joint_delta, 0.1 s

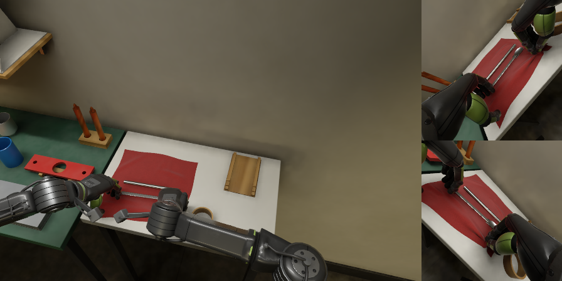R joints 87 11 -87 100 -129 82 -105, 485 75 872, 2 0 -100, 96 27 2, 0, tips 14 44 124, 22 51 126, 3 49 126, -13 47 122, -28 49 109. L joints 81 69 -80 122 63 -64 43, 469 252 877, 2 0 -100, -97 24 -2, 43, tips 14 -18 123, 21 -75 126, 3 -75 125, -13 -74 122, -28 -77 109. Torso joints 312. Base. Camera 127 -118 1666, 63 14 -76, 26 -97 3

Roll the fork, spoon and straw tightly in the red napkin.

Rt507538476i496475487m503487493r500500500l500500500 L500501500501501499501498t501499501i500501499m501500500r500500500l500500500 B500500500
